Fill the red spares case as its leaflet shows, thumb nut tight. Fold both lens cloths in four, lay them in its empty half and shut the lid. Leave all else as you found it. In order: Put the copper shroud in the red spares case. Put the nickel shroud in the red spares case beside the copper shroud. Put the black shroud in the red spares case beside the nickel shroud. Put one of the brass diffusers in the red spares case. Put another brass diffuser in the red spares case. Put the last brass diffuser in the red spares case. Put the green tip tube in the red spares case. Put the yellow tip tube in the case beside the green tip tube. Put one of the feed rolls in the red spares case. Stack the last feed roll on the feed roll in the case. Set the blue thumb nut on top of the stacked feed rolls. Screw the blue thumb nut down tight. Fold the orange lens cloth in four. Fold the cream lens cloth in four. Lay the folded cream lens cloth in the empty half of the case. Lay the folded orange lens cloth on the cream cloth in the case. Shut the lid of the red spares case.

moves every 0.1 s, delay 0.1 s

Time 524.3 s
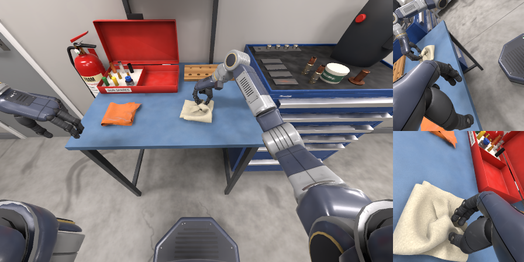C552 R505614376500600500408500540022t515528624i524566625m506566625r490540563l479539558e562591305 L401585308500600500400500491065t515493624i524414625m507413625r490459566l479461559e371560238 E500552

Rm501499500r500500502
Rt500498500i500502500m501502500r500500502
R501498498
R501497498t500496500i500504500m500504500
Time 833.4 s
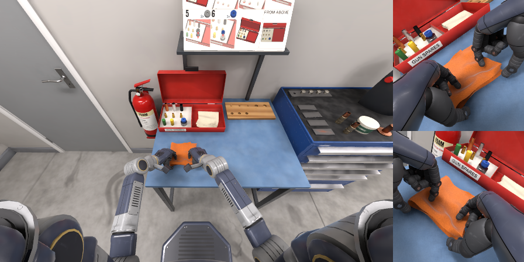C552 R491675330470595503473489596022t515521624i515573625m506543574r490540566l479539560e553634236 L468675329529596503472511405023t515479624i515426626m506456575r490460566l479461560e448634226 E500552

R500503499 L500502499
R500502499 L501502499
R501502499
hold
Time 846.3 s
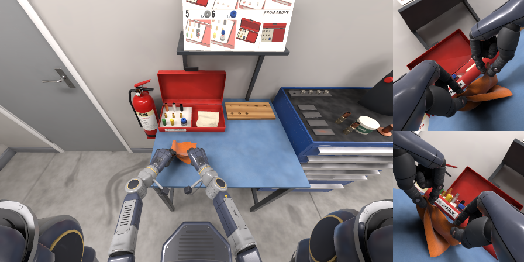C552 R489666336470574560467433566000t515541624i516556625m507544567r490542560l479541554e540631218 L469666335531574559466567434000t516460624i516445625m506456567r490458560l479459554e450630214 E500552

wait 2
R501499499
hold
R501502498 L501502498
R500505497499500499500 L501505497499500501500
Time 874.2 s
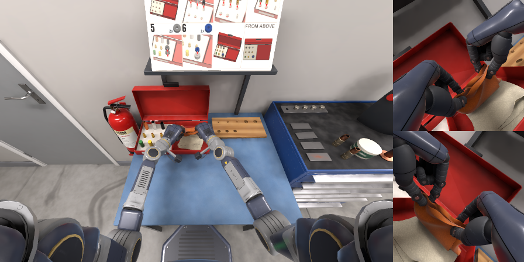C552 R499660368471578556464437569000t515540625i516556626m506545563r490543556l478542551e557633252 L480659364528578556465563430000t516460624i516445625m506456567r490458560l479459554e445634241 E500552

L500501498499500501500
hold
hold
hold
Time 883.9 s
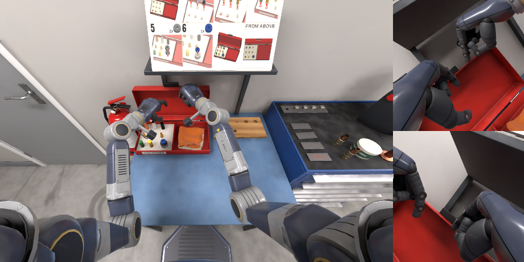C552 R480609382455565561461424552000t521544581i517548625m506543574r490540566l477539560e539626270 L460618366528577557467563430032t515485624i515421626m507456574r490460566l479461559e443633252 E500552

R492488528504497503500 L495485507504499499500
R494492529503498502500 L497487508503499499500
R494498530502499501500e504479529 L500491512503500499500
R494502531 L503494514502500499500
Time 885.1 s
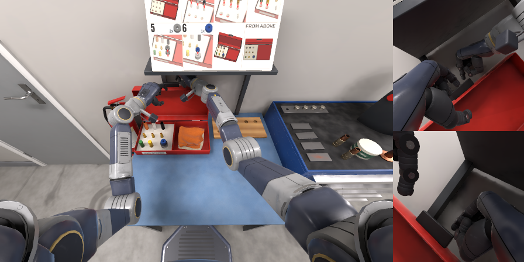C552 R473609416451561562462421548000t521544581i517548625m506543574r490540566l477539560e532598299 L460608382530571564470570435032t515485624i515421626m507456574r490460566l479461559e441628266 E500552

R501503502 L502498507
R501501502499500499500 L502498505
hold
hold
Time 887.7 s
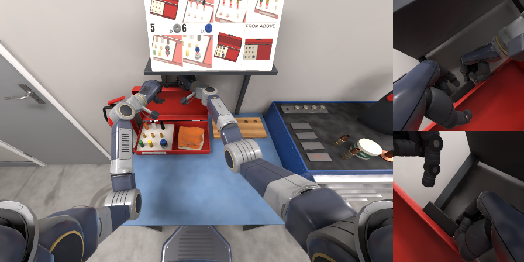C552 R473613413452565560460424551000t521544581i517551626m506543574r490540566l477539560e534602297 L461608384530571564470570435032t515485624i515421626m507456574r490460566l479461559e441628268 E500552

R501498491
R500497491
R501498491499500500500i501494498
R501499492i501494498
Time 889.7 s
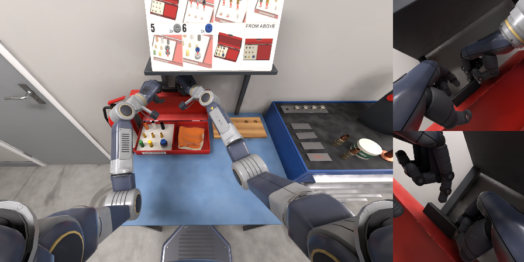C552 R473611401454568558458426553000t521544581i517547624m506543574r490540566l477539560e541612290 L461608384530571564470570435032t515485624i515421626m507456574r490460566l479461559e441628268 E500552

R501498492499500500500i500498499
R500498492
R500499493500499499500i500498499
R500498493i500499500
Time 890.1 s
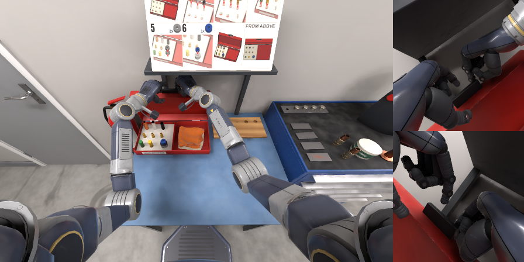C552 R473611398454568557458427554000t521544581i518546624m506543574r490540566l477539560e541614288 L461608384530571564470570435032t515485624i515421626m507456574r490460566l479461559e441628268 E500552

R501498492500500500500
R500499492
R500499492i500499499
R501499493499500499500
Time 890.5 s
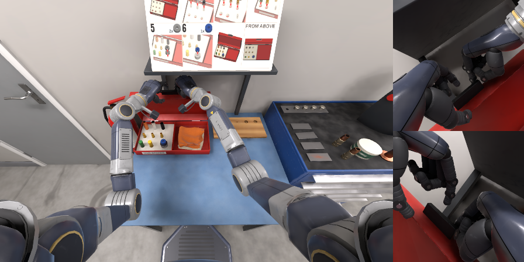C552 R473611396455568557457427554000t521544581i517547624m506543574r490540566l477539560e541616286 L461608384530571564470570435032t515485624i515421626m507456574r490460566l479461559e441628268 E500552

R501499493
R501499493
R500499493
R501499493i499503501
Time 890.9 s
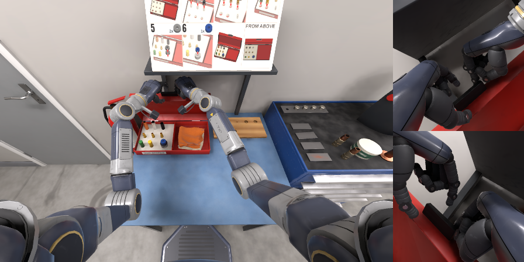C552 R473611393455569556457428554000t521543580i518545623m506543574r490540566l477539560e541618284 L461608384530571564470570435032t515485624i515421626m507456574r490460566l479461559e441628268 E500552

R501499492i499504501
R501499493i500502500
R500499493499500500500i500502501
R500500493
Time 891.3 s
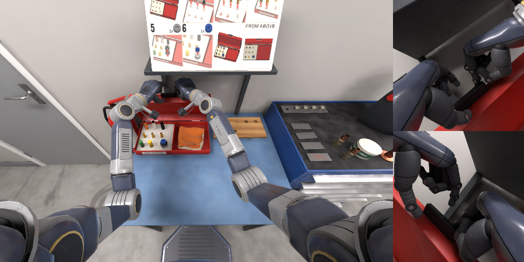C552 R473611391455569556457428554000t521543580i518546624m506543574r490540566l477539560e541619282 L461608384530571564470570435032t515485624i515421626m507456574r490460566l479461559e441628268 E500552

R500500492
R500499492500500499500i499502501
R500499493
R501499493
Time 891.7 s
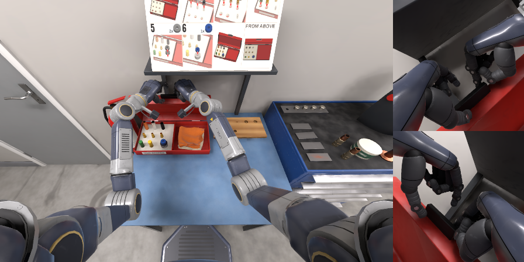C552 R473611388456570556456429555000t521544580i517548625m506543574r490540566l477539560e540620281 L461608384530571564470570435032t515485624i515421626m507456574r490460566l479461559e441628268 E500552

R501500494
hold
hold
Ri500499499
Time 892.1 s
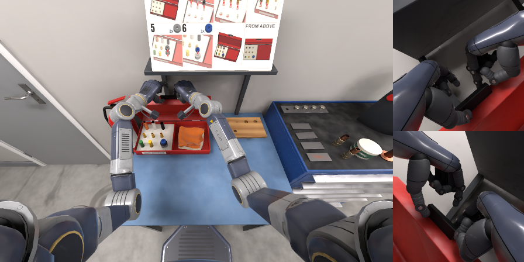C552 R473611386456570556456429555000t521544580i517550625m506543574r490540566l477539560e540621279 L461608384530571564470570435032t515485624i515421626m507456574r490460566l479461559e441628268 E500552

Ri500498499
Ri499501500
Ri500498500
R500498500i499503501
Ri500498500
R500499499
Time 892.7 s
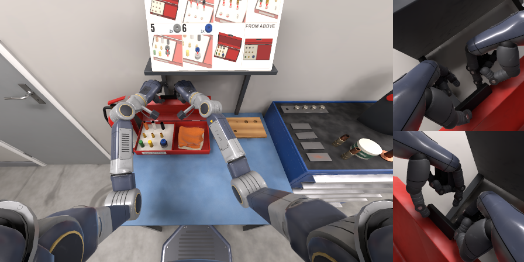C552 R473611387456570556456429555000t521544580i517550625m506543574r490540566l477539560e540621280 L461608384530571564470570435032t515485624i515421626m507456574r490460566l479461559e441628269 E500552

hold
hold
R501500496 L501501495
R501500492501500501500 L501502492t500499500i500501500
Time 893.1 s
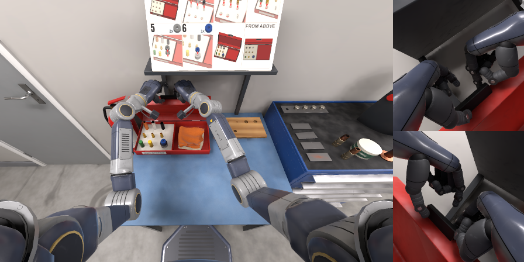C552 R473611387456570556456429555000t521544580i517548625m506543574r490540566l477539560e540621279 L461608384530571564470570435032t515485624i515421626m507456574r490460566l479461559e441628268 E500552

R501501490502500502500 L500502490
R501501489502500502500 L500502489
R501501489502500501500 L500503489
R500502489502500501500 L501503490i500501500
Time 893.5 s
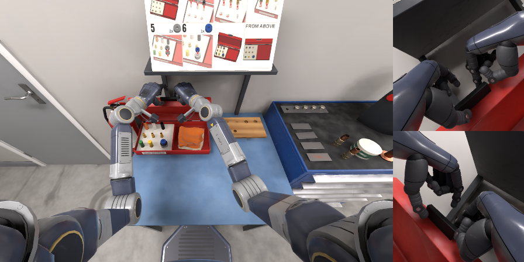C552 R473612384455568557458427554000t521544580i517548625m506543574r490540566l477539560e541623276 L461609381530571564471571436031t515485624i515421626m507456574r490460566l479461559e442629265 E500552

R500502491502500502500 L501503491t500495499i500506499
R500502491 L501503492t500498500i500502500
R501502491501500501500 L500503492t500496500i500504500
R501502491502500501500 L500503492t500501500i500499500
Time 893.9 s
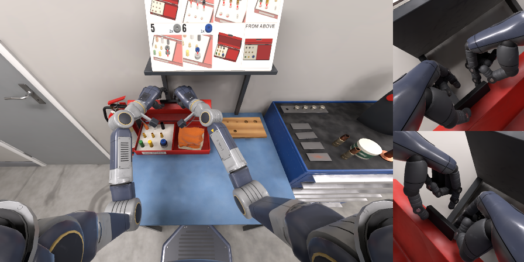C552 R473613380453566559459425552000t521544580i517548625m506543574r490540566l477539560e542625273 L461611377530571564471570435026t515482624i515425625m507456574r490460566l479461559e442630262 E500552

R501502492502500501500i500498500 L500503491t500501500i500499500
R500501491501500501500i500499500 L501503491t500501500i500501500
R500501491501500502500i500501500 L501503492t500495500i500506500
R501502492502500502500i500501500 L501504492t500498500i500502500
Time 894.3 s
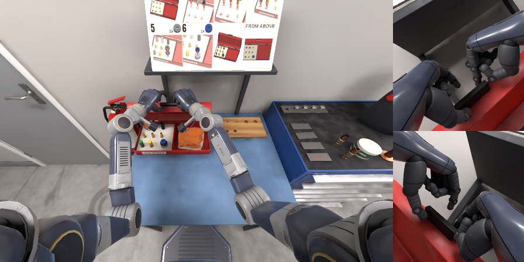C552 R473614377453564560460423550000t521544580i517547624m506543574r490540566l477539560e543627269 L461612374530571564471571436027t515482624i515425625m507456574r490460566l479461559e442631258 E500552

R501503492 L500504492t500496500i500504500
R501502492502500501500i500499500 L500503492t500501500i500498500
R500502492i500498500 L500503492
R501503491501500501500i500499500 L500504492t500501500i500501500
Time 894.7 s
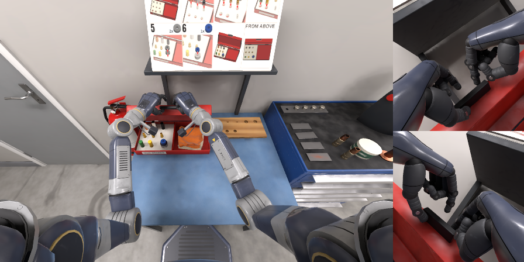C552 R473615373451561562462421548000t521544580i517548624m506543574r490540566l477539560e545629265 L461615371530571564471570435023t515480624i515428626m507456574r490460566l479461559e443633254 E500552

R500503491502500502500i500501500 L500504492501500500500t500495499i501507499
R501503492 L500504492t500490499i501511498m500500497r500500497l500500498
R501502493502500501500 L500504492t500489499i501511498l501500497
R500503492i500502501 L500505492t499501501i499495501m500500501r500500501l500500501
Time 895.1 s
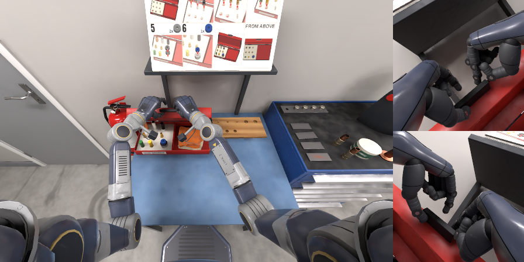C552 R473616370450559563464419546000t521544580i518546624m506543574r490540566l477539560e546630262 L460617368530570565471571436014t515475624i516436624m507456572r490460564l479461558e444633250 E500552

R500504492501500501500i500502501 L500504492501500499500r500500502l500500502
R500503492501500502500 L501504492t499506501
R501501494501500501500 Lt500503500
L500500498r500500501
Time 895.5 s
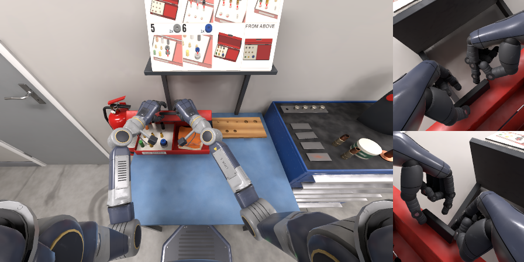C552 R473618368449557564465418545000t521544580i518547624m506543574r490540566l477539560e548631260 L460619365530570565471572437020t515478625i515429626m507456574r490460565l479461559e444634247 E500552

hold
hold
Lt499498500
hold
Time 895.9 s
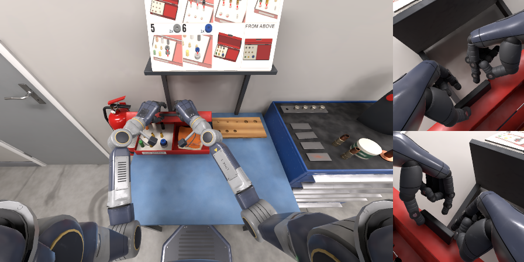C552 R473618367449557565465418545000t521544580i518547624m506543574r490540566l477539560e548631260 L460619365530570565471572437023t515480625i515429626m507456574r490460566l479461560e444634246 E500552

R504497497 L501500497t499497500
R512494493 L501502494501500500500
R518492490 L501505491502500500500t499497499
R519491488 L500507489502500499500
R521492487 L500508487502500499500t500497499
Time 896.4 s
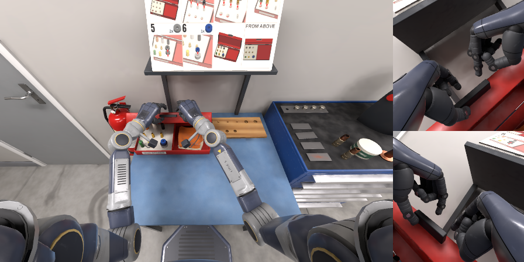C552 R477616365449557565465418545000t521544580i518547624m506543574r490540566l477539560e549632256 L460620363530569566471573438021t515479625i515429626m507456574r490460566l479461560e445634244 E500552

R525497487 L500510486502500499500
R528500485500501500500 L500512486503500499500
R529501485 L501512487503500499500
R529501485500501500500 L500513487502500499500
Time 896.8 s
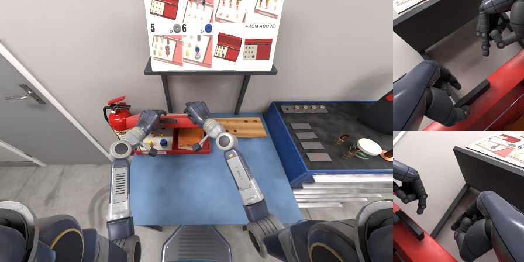C552 R488615360450557565465418545000t521544580i518547624m506543574r490540566l477539560e551634249 L460625358531566568473575440020t515478624i515429626m507456574r490460566l479461560e446634236 E500552

R529501485 L500514487502500499500
R529501485499501500500 L500514488503500499500
R529501485 L500514489503500499500
R528503485500501500500 L500515489503500499500t500497500
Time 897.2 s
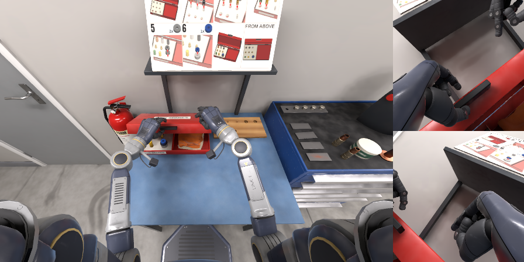C552 R501615354451557566466418546000t521544580i518547624m506543574r490540566l477539560e552634239 L460631353532563571474578443021t515478624i515429626m507456574r490460566l479461560e448634229 E500552

R525507485500502500500 L500515489503500499500
R524509485500503500500 L500515490502500499500
R524509486500503500500 L501515491502501498500
R524509486500503500500 L501515491503501499500
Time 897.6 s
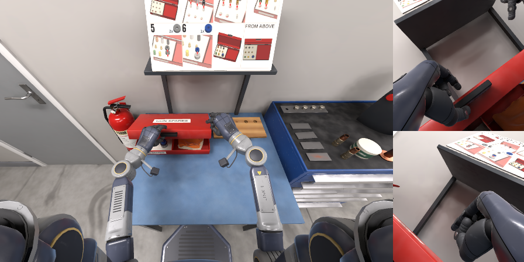C552 R512618348453557567467418547000t521544580i518547624m506543574r490540566l477539560e551634230 L460637348533560573475580446021t515478624i515429626m507456574r490460566l479461560e449633223 E500552

R524509486 L500514492503500499500
R524509485500502500500 L500514493502500499500t499496500
R524508485500503500500e490496485 L500513494502500499500
R524509485500503500500 L500512495
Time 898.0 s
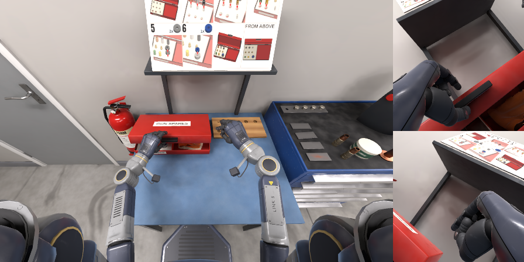C552 R523622342455557569469418548000t521544580i518547624m506543574r490540566l477539560e548633222 L460644345534556575477583449021t515479625i515429626m507456574r490460566l479461560e451632220 E500552

R523509486500503500500 L500511495501500499500
R518507489 L500509496502500499500
R509503494 L500508497t500496499
L500507497501500500500
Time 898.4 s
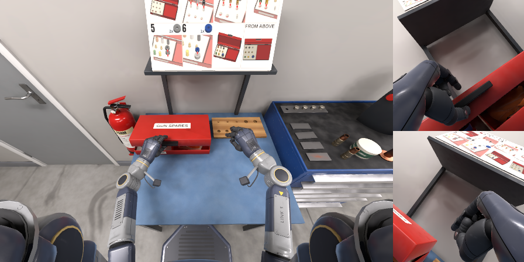C552 R533626336458557571471418549000t521544580i518547624m506543574r490540566l477538560e544631216 L460650344535553577478585451021t515478625i515429626m507456574r490460566l479461560e451632220 E500552

L500507497
L500506498501500499500t500496499
L500504498
L500502498
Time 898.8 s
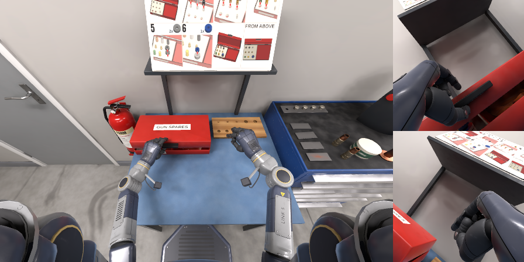C552 R533626336458557571471418549000t521544580i518547624m506543574r490540566l477539560e544631216 L460652343535552577479585452020t515478624i515429626m507456574r490460566l479461560e451632220 E500552

hold
hold
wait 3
R500500500
hold
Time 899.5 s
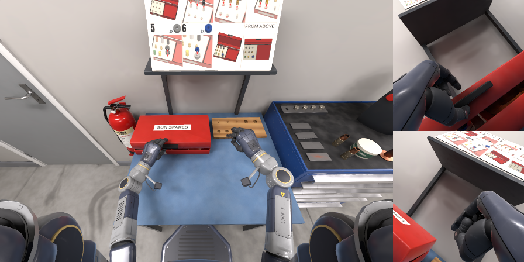C552 R533626336458557571471418549000t521544580i518547624m506543574r490540566l477539560e544631216 L460653343535552578479585452020t515477624i515429626m507456574r490460566l479461560e452632220 E500552

R500500499 Lt500497500
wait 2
L500500499
L500502499
L500503499
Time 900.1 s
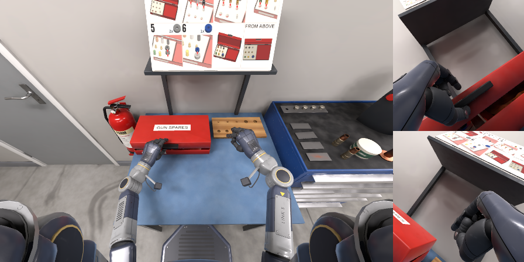C552 R533626336458557571471418549000t521544580i518547624m506543574r490540566l477539560e544631216 L460654343535552578479585452021t515478625i515429626m507456574r490460566l479461560e451632220 E500552

L500504499
L500504500
L500504500
L500503499t499496499
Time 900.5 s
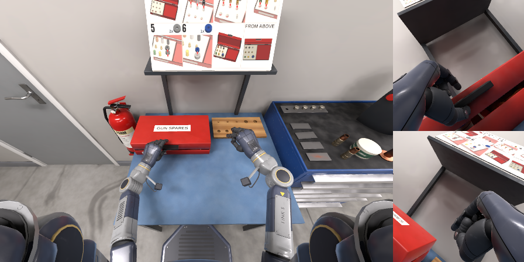C552 R533626336458557571471418549000t521544580i518547624m506543574r490540566l477539560e544631216 L460656343535552578479585452021t515478625i515429626m507456574r490460566l479461560e451632221 E500552

L500503499
L500503499
L500503499
L500502499
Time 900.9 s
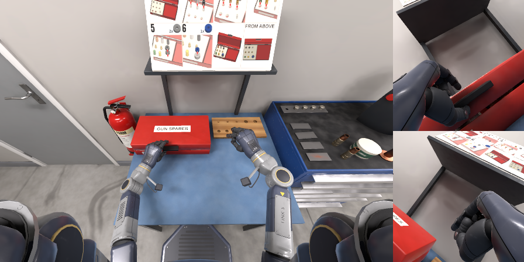C552 R533626336458557571471418549000t521544580i518547624m506543574r490540566l477539560e544631216 L460657342535552578479585452020t515478624i515429626m507456574r490460566l479461560e451632221 E500552

L500502500
L500502500
L500501499
L500501499
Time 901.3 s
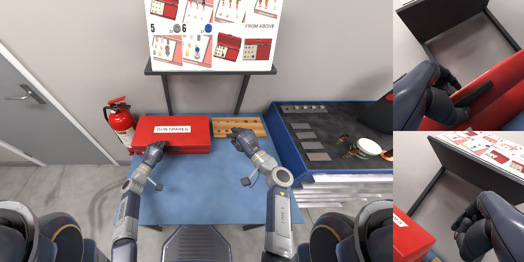C552 R533626336458557571471418549000t521544580i518547624m506543574r490540566l477539560e544631216 L460659343535552578479585452020t515478624i515429626m507456574r490460566l479461560e451632221 E500552

L500502499
L501502499
L501503499t500498500
L500503499
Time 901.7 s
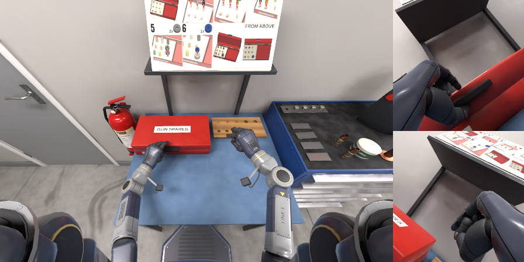C552 R533626336458557571471418549000t521544580i518547624m506543574r490540566l477539560e544631216 L460660343535552578479585452018t514475624i515429626m507456574r490460566l479461560e451632222 E500552

L500503499t501502501
L500503499
L500503499t500503500
L500503499i500502500
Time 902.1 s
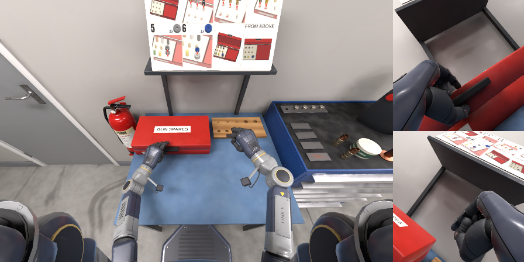C552 R533626336458557571471418549000t521544580i518547624m506543574r490540566l477539560e544631217 L460661343536552578479586453020t515477625i515427626m507456574r490460566l479461560e451633222 E500552

L500503499t500501500i500503500
Li500504499
Li500505499
hold
L500501499t500508500i501497500
L500500498i501496500
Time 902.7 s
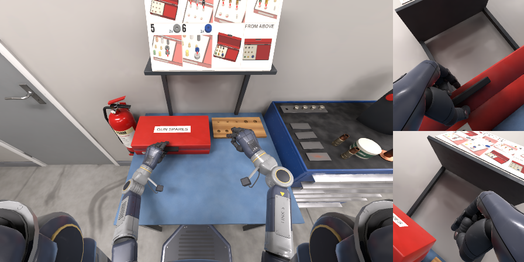C552 R533626336458557571471418549000t521544580i518547624m506543574r490540566l477539560e544631217 L460661343536552578479586453022t515478625i514426625m507456574r490460566l479461560e451633222 E500552

L500499497i501495500
L500497497
L500496493t500506500i500493500
L500496487t500514500i499486500
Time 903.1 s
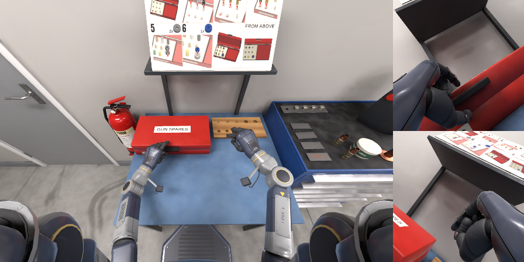C552 R533626336458557571471418549000t521544580i518547624m506543574r490540566l477539560e544631216 L460660342535552578479585452032t515486625i516421625m507456574r490460566l479461560e451632221 E500552

L500497482t500521500i499479500
L501497481t501519499i500483499
L501497481t501514498i501488498
L500497482
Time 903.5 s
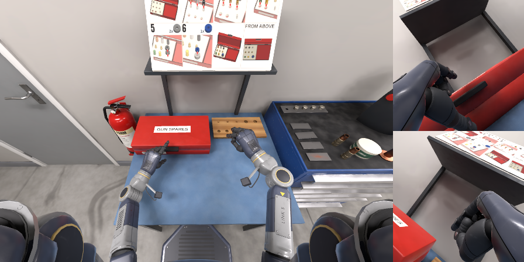C552 R533626336458557571471418549000t521544580i518547624m506543574r490540566l477539560e544631216 L460659335535552578479585452065t515508624i515399625m507456574r490460566l479461560e454631216 E500552

L498492482t500503499
L496484480498500501500
L494478479497499502500
L493476479496499502500
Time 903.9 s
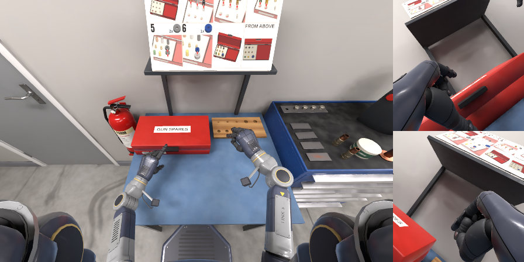C552 R533626336458557571471418549000t521544580i518547624m506543574r490540566l477539560e544631216 L459654326534554577478584450071t515512623i516396624m507456574r490460566l479461560e456628208 E500552

L493476479496499501500
L494476479497499501500
L494476479497499502500
L493476479497498502500
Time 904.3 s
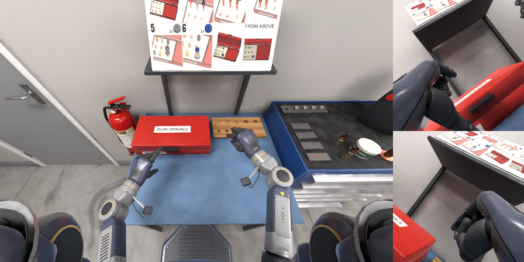C552 R533626336458557571471418549000t521544580i518547624m506543574r490540566l477539560e544631217 L456644317532559574477581446071t515512623i516396624m507456574r490460566l479461560e459622199 E500552

L493476479497498501500
L494477479496499501500
L496482484
L498491493499500500500
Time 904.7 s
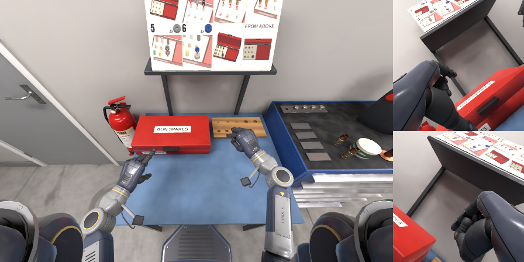C552 R533626336458557571471418549000t521544580i518547624m506543574r490540566l477538560e544631217 L453634309529564571476577441071t515512623i516396624m507456574r490460566l479461560e461615190 E500552

hold
hold
hold
hold
